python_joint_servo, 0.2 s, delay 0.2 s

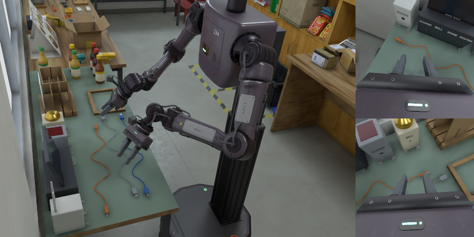R joints 8 36 -45 108 27 -70 -134, 522 -211 130, 62 -23 -75, -34 -94 0, 38. L joints 22 33 -66 106 44 -78 -138, 517 142 145, 63 22 -74, 33 -94 0, 41. Torso joints 852. Base. Camera 757 1118 1032, -34 -75 -57, -93 36 9
right.servo_j([0.138, 0.631, -0.785, 1.885, 0.471, -1.224, -2.343])
right.gripper.move(0.038)
left.servo_j([0.391, 0.572, -1.143, 1.852, 0.768, -1.361, -2.409])
left.gripper.move(0.041)
torso.move(0.852)
base.move(0.000, 0.000, 0.000)

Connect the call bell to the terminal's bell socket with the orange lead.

right.servo_j([0.406, 0.581, -1.091, 1.687, 0.760, -1.427, -2.190])
right.gripper.move(0.035)
left.servo_j([0.597, 0.490, -1.343, 1.643, 0.964, -1.548, -2.244])
left.gripper.move(0.038)
torso.move(0.851)
